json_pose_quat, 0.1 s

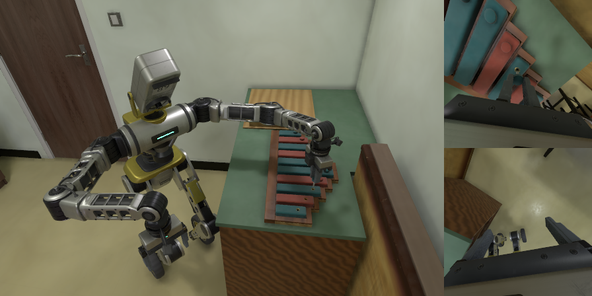R 502 -229 899, 0 0 -100, 0 -100 0, 110. L 564 368 884, 0 0 -100, 91 -41 0, 21. Base. Camera 1030 -365 1652, -66 45 -60, 61 79 -7
{"right": {"position": [0.502, -0.229, 0.899], "rotation": [0.000, 1.000, 0.000, 0.000], "gripper": 0.110}, "left": {"position": [0.564, 0.368, 0.884], "rotation": [0.000, -0.838, -0.545, 0.001], "gripper": 0.021}, "base": [0.000, 0.000, 0.000]}

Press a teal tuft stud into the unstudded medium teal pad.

{"left": {"position": [0.563, 0.368, 0.878], "gripper": 0.000}}
